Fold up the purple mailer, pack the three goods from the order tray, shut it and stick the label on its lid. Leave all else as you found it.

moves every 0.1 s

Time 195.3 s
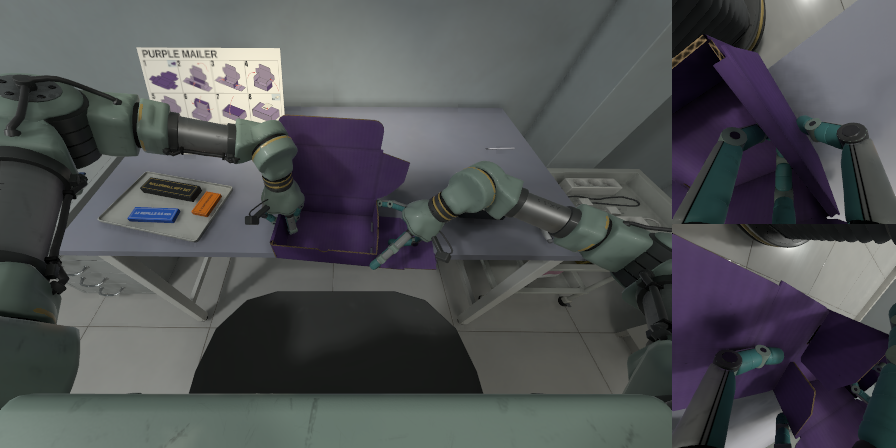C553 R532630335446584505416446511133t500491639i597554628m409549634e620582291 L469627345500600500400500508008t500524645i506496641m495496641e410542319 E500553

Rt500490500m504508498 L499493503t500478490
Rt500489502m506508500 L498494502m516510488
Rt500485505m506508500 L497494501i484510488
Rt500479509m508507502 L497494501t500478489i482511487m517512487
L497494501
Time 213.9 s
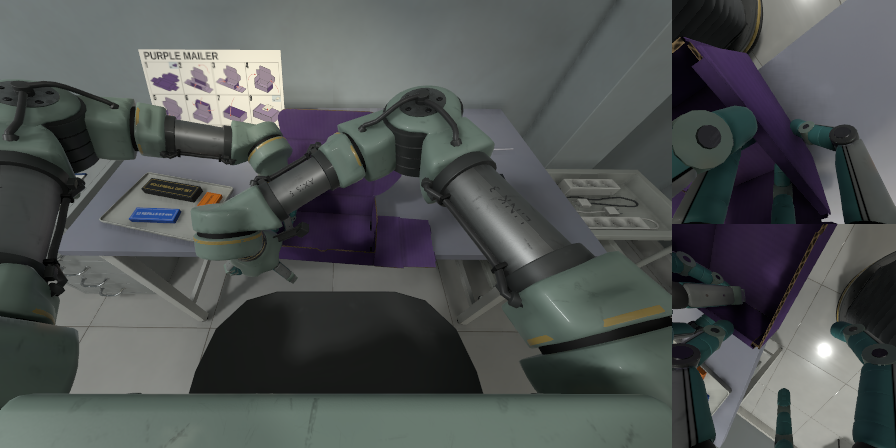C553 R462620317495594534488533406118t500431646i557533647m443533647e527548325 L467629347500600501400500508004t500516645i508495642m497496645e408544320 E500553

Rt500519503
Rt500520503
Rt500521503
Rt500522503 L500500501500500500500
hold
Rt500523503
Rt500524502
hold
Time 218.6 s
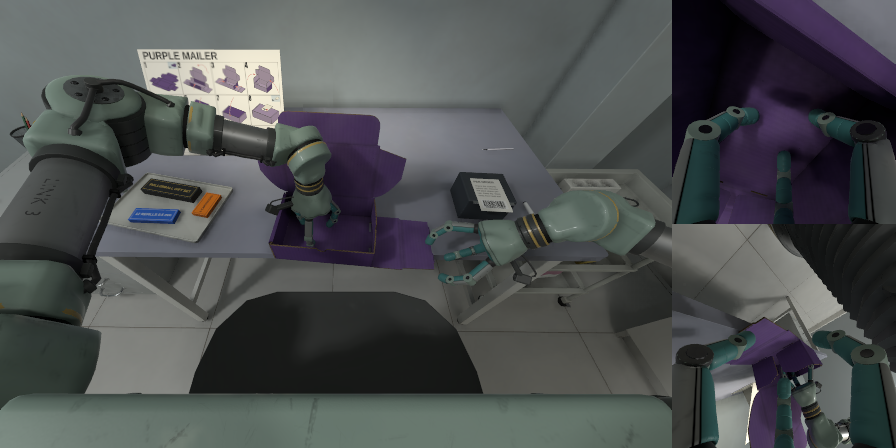C553 R557619317431572508432438460074t500455646i539522646m461522646e641565258 L485630345501600499420501560063t500540647i536481647m466481646e423545325 E500553

R509514491498503509500 Lm496499501
R520530482497506518500
R530545475495509525500 Lm496498501
R532548475496509526500 Li496498501
R524548483497508522500
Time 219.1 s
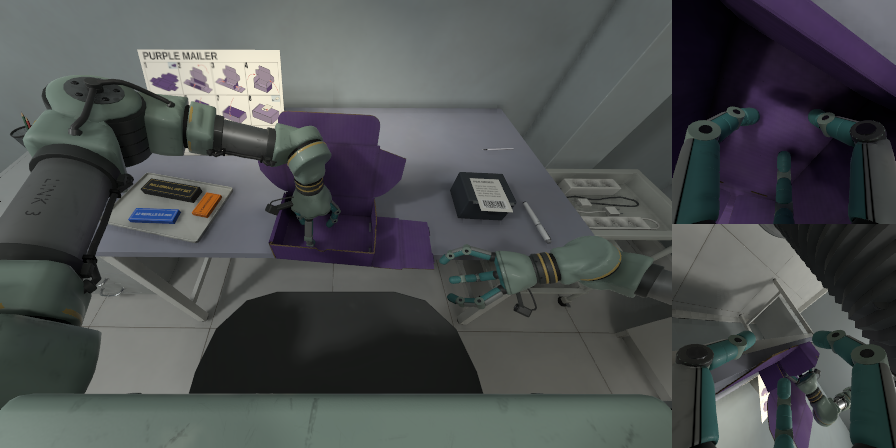C553 R566633309414550511449420470074t500455646i539522646m461523646e643565250 L485630345501600499420501560063t500540646i535481646m466481646e423545325 E500553

R512547494499506515500 L498507499
R496541504 Lm496498501
R482534510 Lt500500501m496498502
R469522512500500500500
R460511512 Li496497502m495498502
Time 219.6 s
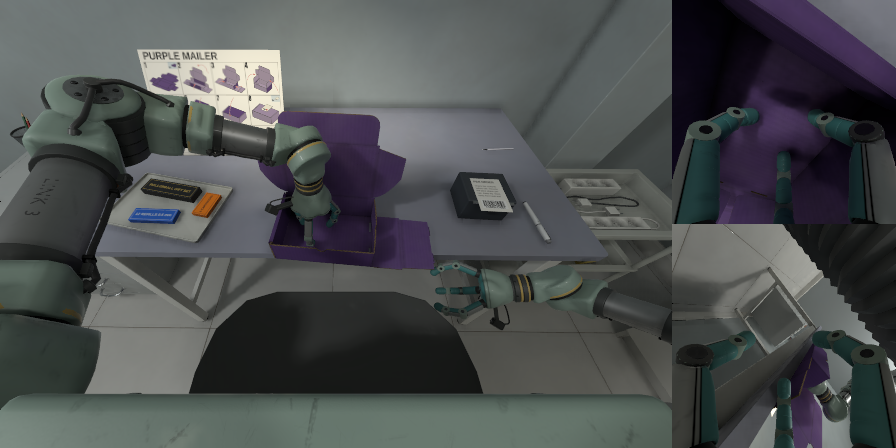C553 R561648311410542514456415472074t500455646i539522646m461522646e639579253 L485630345501600500420501560063t500539647i535480647m466480647e423545325 E500553

R466494510 Li496497501
R482477505 Lt500501500m495498501
R496464503499500500500
R500458503498500500500
R496458507496501500500
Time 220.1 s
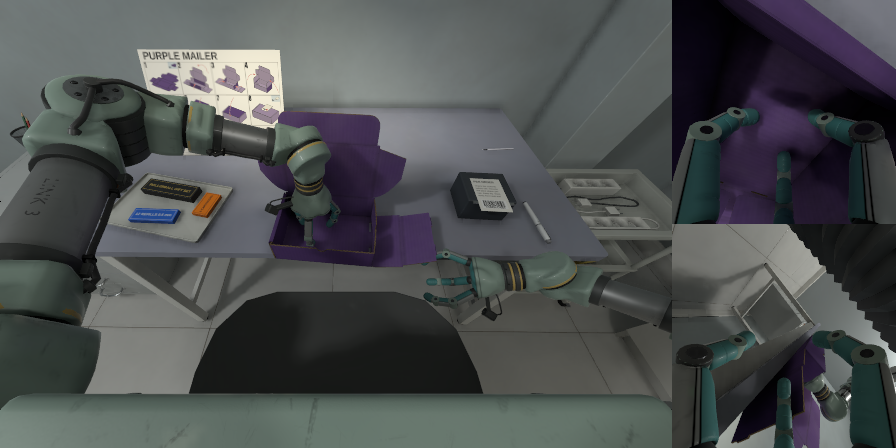C553 R555638314410542514456414474073t500455646i539522646m461522646e639577255 L485630345501600499420501560063t500539647i535480647m466480647e423545325 E500553

R492459512494501500500 Lt500502500m495498501
R489462517491502499500
R487463521489502499500m499501500
R486466524488503497500
R485469526488503496500
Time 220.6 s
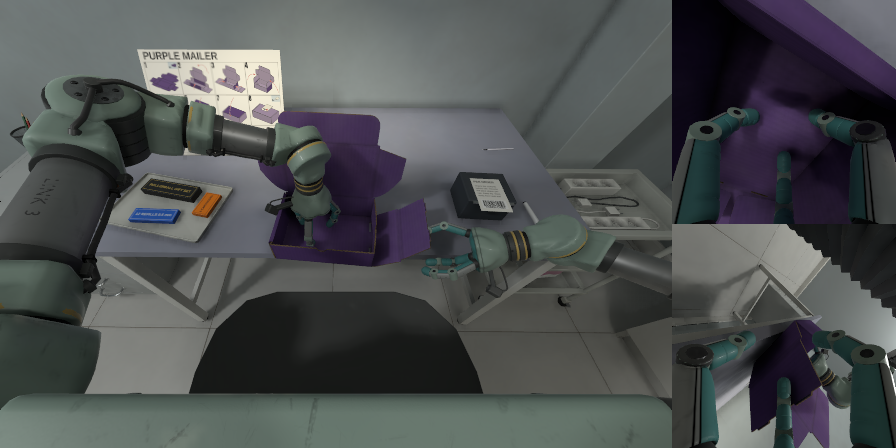C553 R551622322412546511453413488073t500455646i539522646m462522646e639571260 L485630345501600499420501560064t500540647i534480647m465480647e423545325 E500553

R483471528489504494500 Li497497500
R481473528490504493500m498501500
R478474528491504492500
R475475526492504490500
R470478522493504489500m498503500 Lt500501500
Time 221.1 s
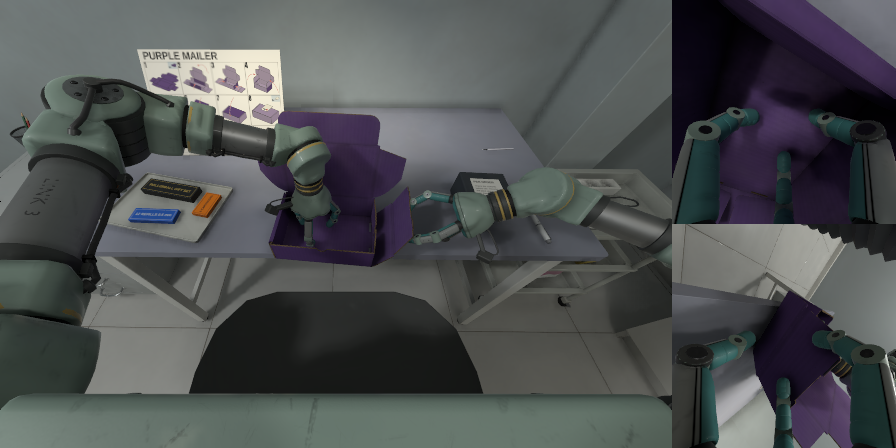C553 R543612332417556508444417501073t500455646i539522646m461521646e635569273 L485630345501600500420501560064t500540647i535480646m465480646e423545325 E500553

R466481516495503489500m498503501e482489540
R463486510497501490500e480488540
R461490507498500490500 Li497497501
R463497504499500488500
R466505503498500485500
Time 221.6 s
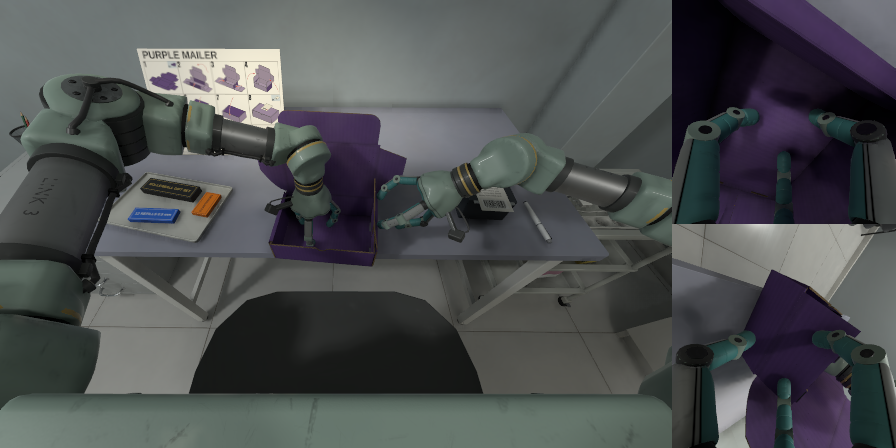C553 R527607337429570507430429507074t500455646i539522646m460523647e626564290 L485630345501600500420501560064t500540646i535480646m465480646e423544324 E500553

R475513502498500481500
R484519501497500479500
R492522500498500477500
R497523500497500477500m500498500
R496519500498500479500m500497500 Lm495498502
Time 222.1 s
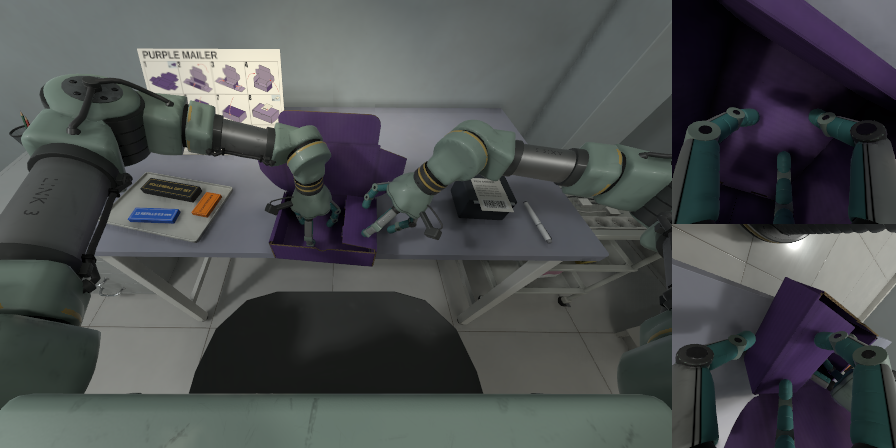C553 R523615338454589505412454508077t500455646i539525646m460526647e614558304 L485630345501600500420501560064t500540646i534480646m465480646e423544325 E500553

R494514500498501480500m501496499
R490509500498500482500i500497500
R489508500498500482500i500497501m501496500
R488509500497500483500
R489510501498500483500i500497501 Lt500500501
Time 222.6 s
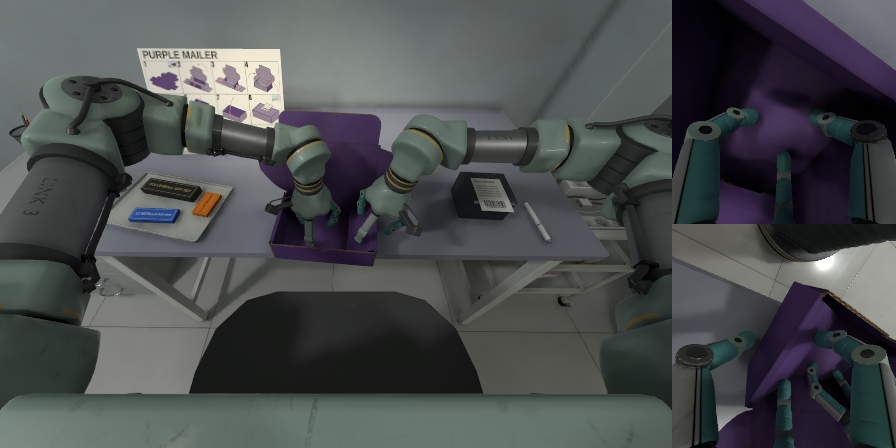C553 R520619338476597503403476509075t500455646i539523647m460523646e600552315 L485630345501600500420501560064t500540646i534480646m465480647e423544324 E500553

R492508500498500486500i500497500m501497500 Lt500500501i498497501
R496505500 Lt500500501
R499502499m501498500 Lt500501500
Li498498501
Rm501499500
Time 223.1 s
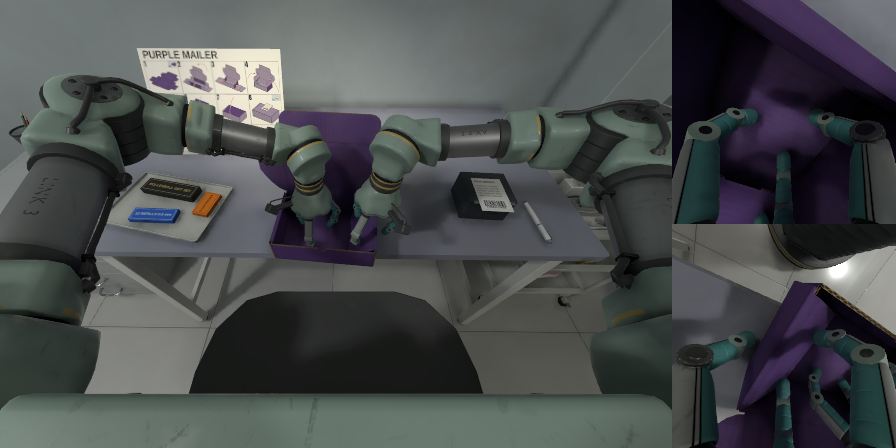C553 R518621339488599502401488510074t500455646i539522647m461521646e592549320 L485630345501600500420501560064t500540647i534479647m465479647e424544324 E500553

Rt500501500i499499500m502499500
R500504500499500498500t500505500i495498500m505498500
R499509502499500496500 Li498498501
R498514503499499494500t500505500 Lm495499501
R498517503499499493500t500505500i495497500m504497500
R498515503499500493500t500505500i496497500m504497500
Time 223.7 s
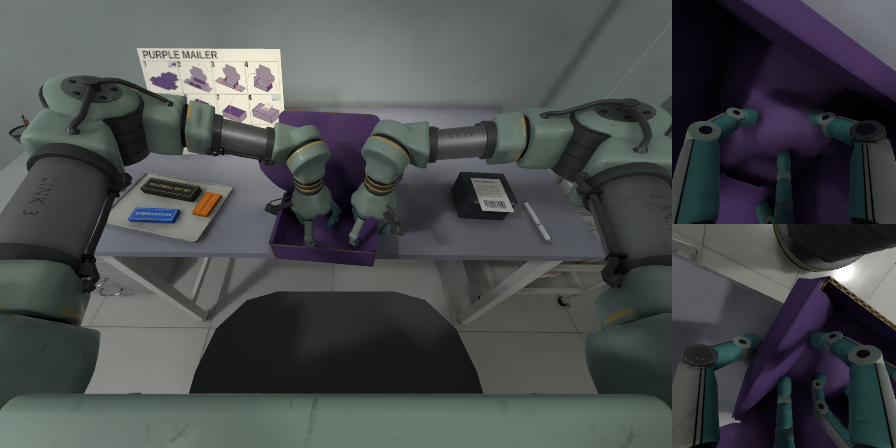C553 R517624340494600501401493509064t500461646i535521647m465521646e587550322 L485630345501600500420501560064t500540647i534480647m465480647e424544324 E500553

R499512502499500494500t500505500i496497500m504497500 Li498499501
R500507503499500496500t500505500i496497500m504497500 Lt500500499
R501505502t500505500i495497500m504497500
R502502502t500505500i495497500m504497500
R503501502t500499500i495497500m504497500 Lt500500501i499499501m495499501
